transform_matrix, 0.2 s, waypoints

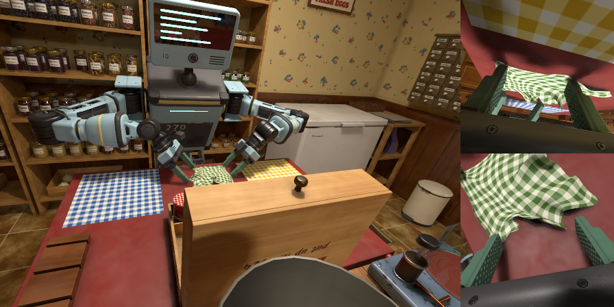R 453 -46 18, 25 62 -74, 92 -38 -1, 86. L 448 116 16, 5 -69 -73, 100 7 0, 69. Base. Camera 1152 -178 468, -83 34 -45, 33 94 11
right matrix: 0.286 0.925 0.251 0.453 0.684 -0.381 0.622 -0.046 0.671 -0.006 -0.741 0.018; gripper: 0.086
left matrix: -0.053 0.997 0.050 0.448 0.724 0.073 -0.686 0.116 -0.688 -0.001 -0.726 0.016; gripper: 0.069
base: 0.000 0.000 0.000

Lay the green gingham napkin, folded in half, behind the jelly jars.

right matrix: 0.281 0.926 0.252 0.453 0.690 -0.378 0.618 -0.046 0.667 0.001 -0.745 0.024
left matrix: -0.048 0.998 0.041 0.447 0.740 0.063 -0.670 0.118 -0.671 -0.001 -0.741 0.007; gripper: 0.070
